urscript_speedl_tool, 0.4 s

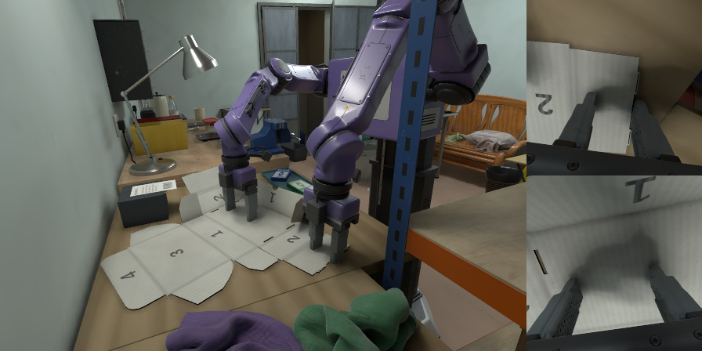R -78 325 655, 0 100 0, 68 0 -73, 80. L 105 326 467, -4 100 5, 59 6 -81, 43. Base. Camera 340, -2 33 94, 100 6 0

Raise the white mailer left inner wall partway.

speedl(in_tool([0.000, -0.002, 0.000, 0.00, 0.00, 0.00]), a=5) # right
rq_move(38) # right
speedl(in_tool([0.003, -0.005, -0.033, -0.02, -0.18, 0.01]), a=5) # left
rq_move(146) # left
set_base([0.000, 0.000, 0.000])
